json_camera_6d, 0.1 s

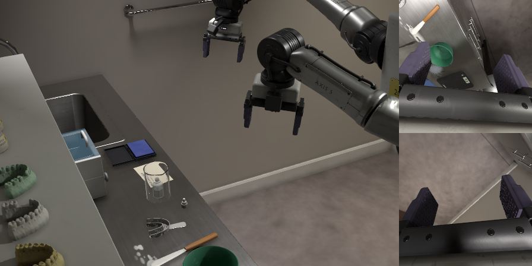R 72 -238 1587, -8 91 40, -96 -17 20, 94. L 158 -23 1133, -3 82 57, 97 15 -18, 94. Base. Camera 855, -5 -88 -47
{"right": {"position": [0.072, -0.238, 1.587], "rotation": [-0.252, 0.374, -0.893, -0.965, -0.173, 0.200], "gripper": 0.094}, "left": {"position": [0.158, -0.023, 1.133], "rotation": [0.234, -0.552, 0.800, 0.972, 0.155, -0.178], "gripper": 0.094}, "base": [0.000, 0.000, 0.000]}

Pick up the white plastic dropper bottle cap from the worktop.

{"right": {"position": [0.072, -0.238, 1.587], "rotation": [-0.252, 0.374, -0.893, -0.965, -0.172, 0.200], "gripper": 0.094}, "left": {"position": [0.158, -0.023, 1.133], "rotation": [0.234, -0.552, 0.800, 0.972, 0.155, -0.178], "gripper": 0.094}, "base": [0.000, -0.002, 0.023]}
